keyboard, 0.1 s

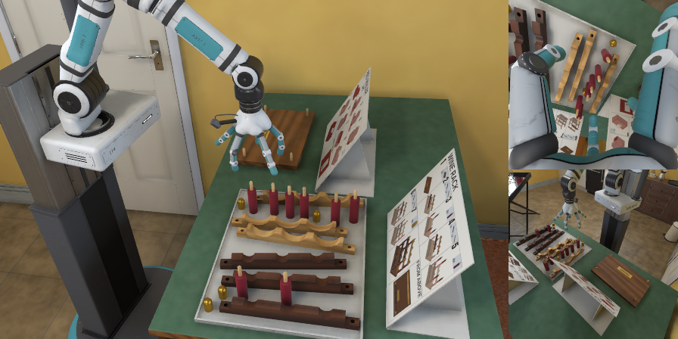R -53 785 1127, 0 100 -1, 70 1 71, 131, tips 0 -74 147, 112 -36 130, 43 59 147, -43 59 147, -112 -36 130. Base. Camera 1043, -4 60 80, 100 7 0

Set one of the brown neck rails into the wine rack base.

> d4 f4 s17 k1 e6 x16 thumb 0 2 0 middle -2 -3 0 ring 2 -3 0
